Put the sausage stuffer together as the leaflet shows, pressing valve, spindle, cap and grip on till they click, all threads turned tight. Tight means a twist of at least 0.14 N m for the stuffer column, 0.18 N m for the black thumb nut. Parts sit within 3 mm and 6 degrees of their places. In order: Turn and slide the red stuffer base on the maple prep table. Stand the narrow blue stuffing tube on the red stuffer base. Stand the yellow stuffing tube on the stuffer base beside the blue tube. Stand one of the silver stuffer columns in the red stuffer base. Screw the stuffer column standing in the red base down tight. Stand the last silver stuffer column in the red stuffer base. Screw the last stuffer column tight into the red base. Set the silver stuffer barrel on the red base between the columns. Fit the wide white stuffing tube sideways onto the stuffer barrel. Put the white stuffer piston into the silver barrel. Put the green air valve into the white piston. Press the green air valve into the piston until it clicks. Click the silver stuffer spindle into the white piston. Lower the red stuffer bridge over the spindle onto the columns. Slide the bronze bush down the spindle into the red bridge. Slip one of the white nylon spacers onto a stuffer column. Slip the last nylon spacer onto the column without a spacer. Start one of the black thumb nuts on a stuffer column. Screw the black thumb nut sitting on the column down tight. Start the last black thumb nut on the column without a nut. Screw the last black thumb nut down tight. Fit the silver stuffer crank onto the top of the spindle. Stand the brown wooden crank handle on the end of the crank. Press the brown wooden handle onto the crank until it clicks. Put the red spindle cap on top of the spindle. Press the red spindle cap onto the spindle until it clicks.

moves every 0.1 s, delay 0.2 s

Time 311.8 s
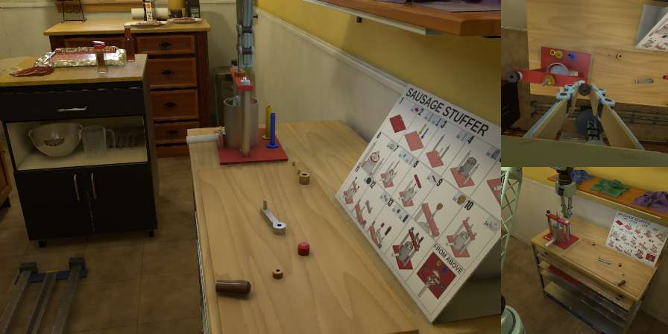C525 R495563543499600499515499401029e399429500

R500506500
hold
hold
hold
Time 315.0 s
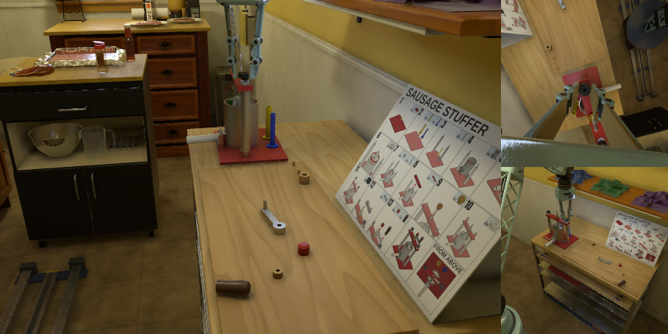C525 R496568543500600500410500544029e400430500

R499500499500542500500
R499500499500541500500
R499500499500542500500
R499500500500542500500
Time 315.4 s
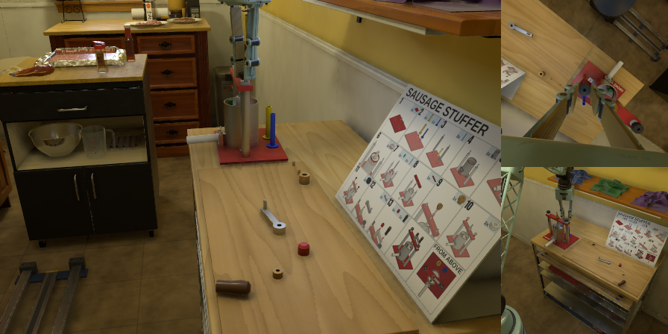C525 R496569543500600500453500588029e400429500

R499500500500542500500
R499500500500542500500
R499500500500542500500
R499500500500542500500
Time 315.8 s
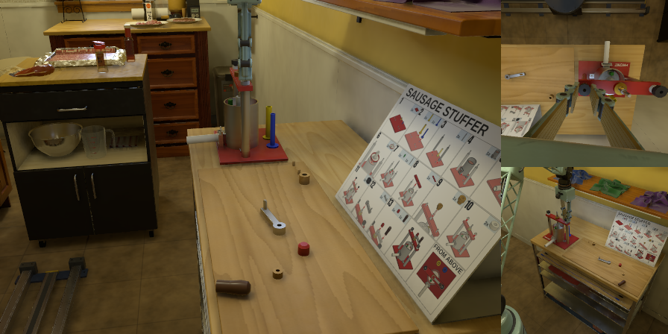C525 R496569543500600500514500599029e400429500

R499500500500542500500
R499500500500542500500
R499500500500542500500
R499500501501542500500
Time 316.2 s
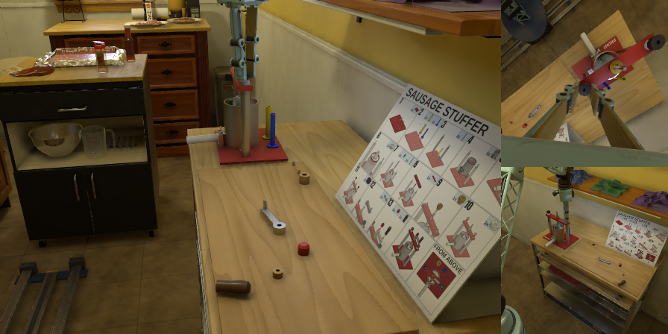C525 R496569543500600500569500572029e400429500

R499500501501542500500
R499500501500542500500
R500500501500542500500
R500500501501541500500
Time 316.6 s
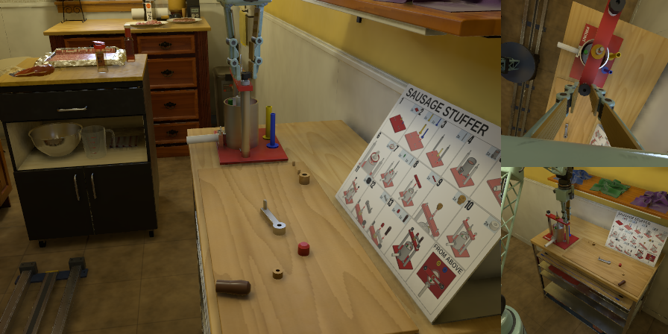C525 R496569543500600500598500518029e400429500

R500500501501542500500
R500500501500542500500
R500500501500541500500
R500500501500536499500
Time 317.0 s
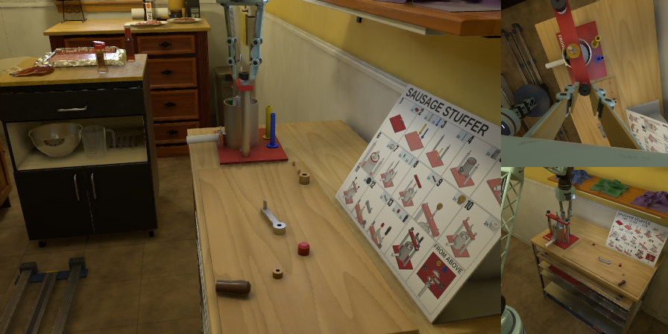C525 R495569543500600499587500450029e400430500

R500500501500530499510
R500500501500518500500
hold
R500499500501501499500
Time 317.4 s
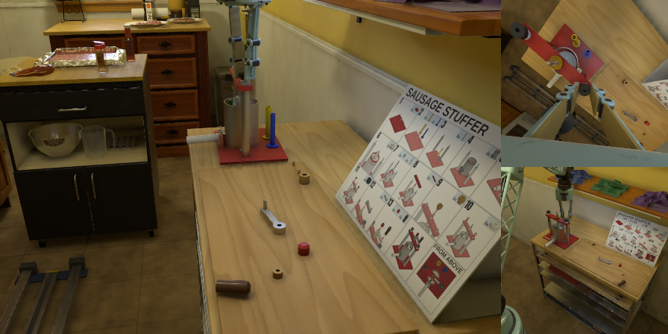C525 R495569543500600499563500423035e400430500

hold
hold
hold
hold
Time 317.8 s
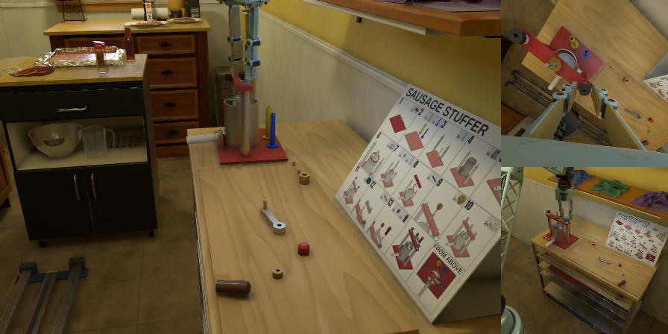C525 R495568543501600500563500422040e399429500

R500500500
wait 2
R500500500499488500500
R500500500499475500500
R500500500500465500500
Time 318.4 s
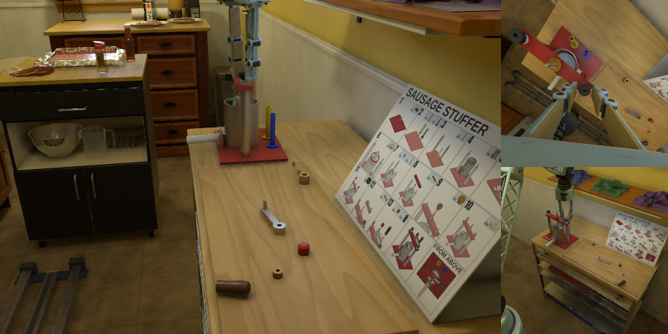C525 R495568543501600500572499431040e400429500

R500500500500460501500
R500500500500458500500
R500500501500458500500
R500499500500458500500
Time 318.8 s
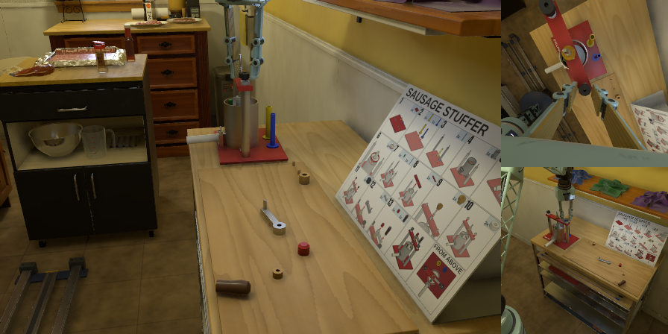C525 R495569543500600500597500475040e400429500

R501500500500458500500
R500501500500458500500
R500500500499459500500
R500500500499458500500
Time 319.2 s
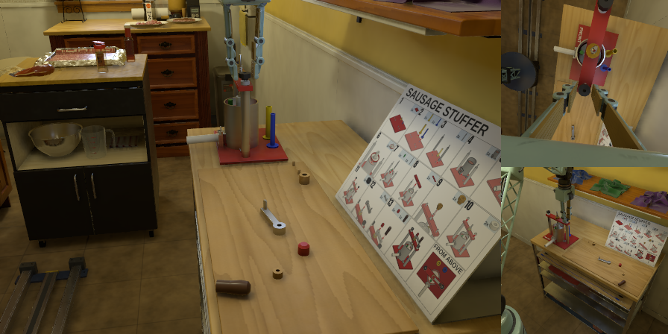C525 R495568543500600500593499536040e400429500

R500500500500458500500
R500499500500458500500
R500500500500458500500
R500500500500458500500
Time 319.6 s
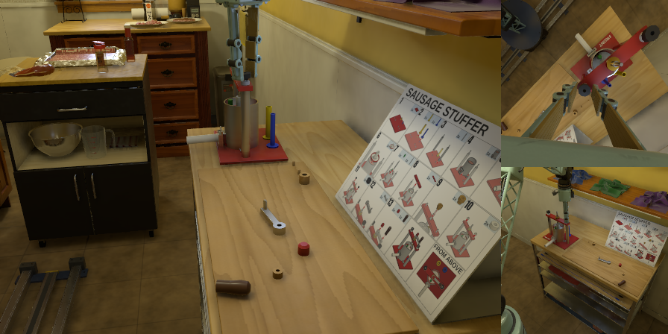C525 R496568543501600500548500588040e400429500

R500500499500458500500
R500500500499459500500
R500500500499459500500
R500500501500458500500
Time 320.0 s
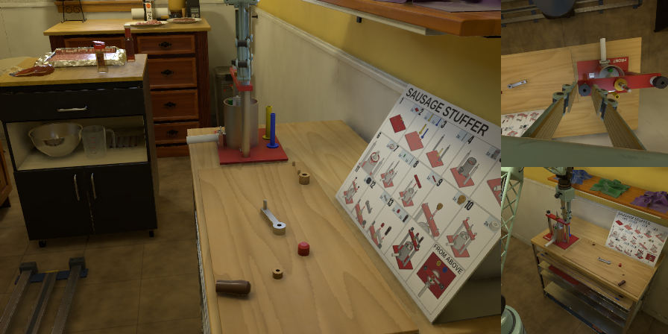C525 R495568543501600500495500600040e400429500

R500499500500458500500
R500500500500458500500
R500500500500458500500
R500500500500458500500
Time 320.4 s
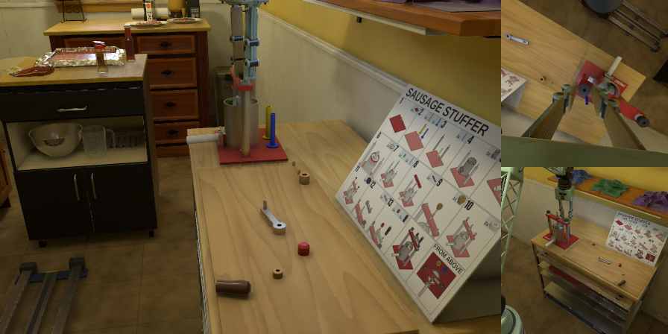C525 R495568543501600500437500578040e400429500

R500500500499458500500
R500500500499458500500
R500500500500458500500
R500500500500458500500
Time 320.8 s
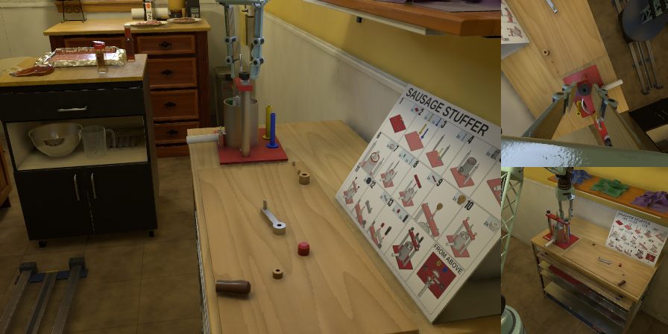C525 R495568543500600500404500526040e400429500

R500499500500459500500
R500500500500458500500
R500500499500458500500
R500500500500459500500
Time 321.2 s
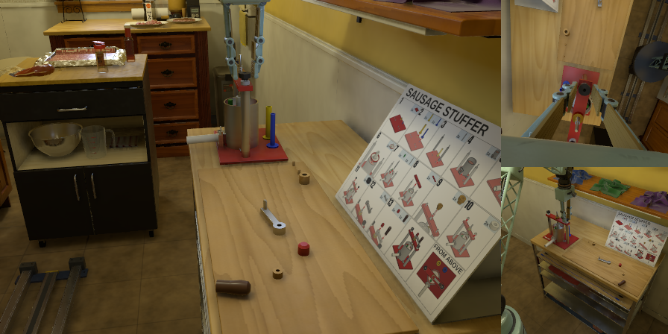C525 R495568543500600500406500465040e400429500

R500500500499458500500
R500500500499458500500
R500500500500458500500
R500500500500458500500
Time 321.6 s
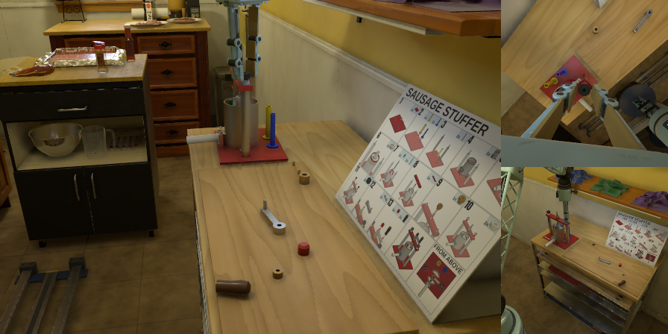C525 R495568543500600500445500417040e400429500

R500500500500459500500
R500500501500464500500
R500500500500471500460
R500499500500483500500
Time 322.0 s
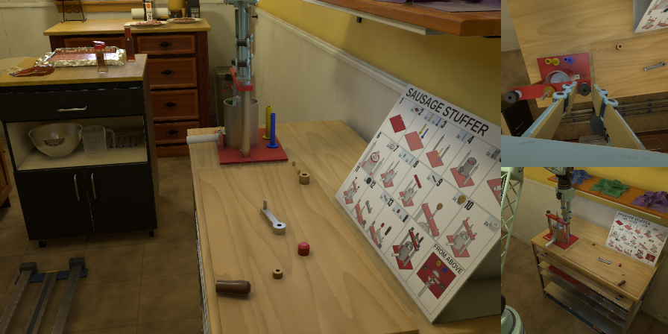C525 R495568543500600500501500400040e400429500

R500500500500494500500
hold
hold
hold
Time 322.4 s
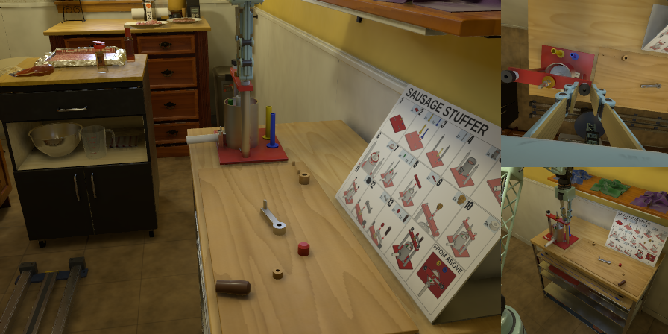C525 R495568543500600500516500401031e400429500

R500500500500512500500
R500500500500525500500
R500500500500535500500
R500500500500540500500
R500500500500541500500
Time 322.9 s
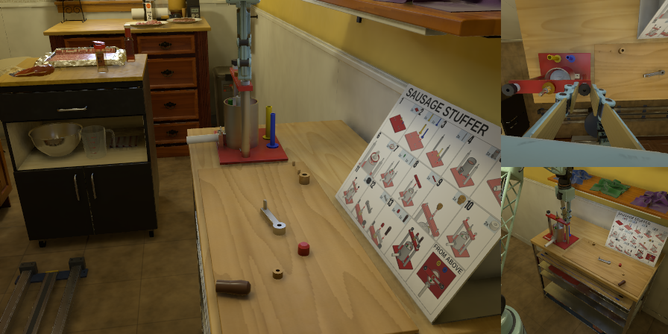C525 R495568543500600500485500401031e400429500

R500500500500541500500
R500500500500542500500
R500500500500542500500
R500500500500542500500
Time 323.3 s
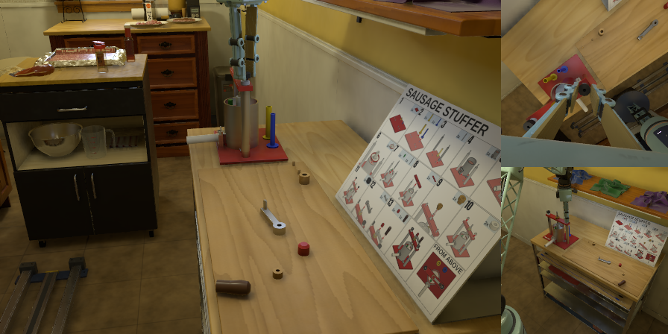C525 R495568543500600500425500434031e400429500

R500500500500542500500
R500500500500542500500
R500500500501542500500
R500500500501542500500
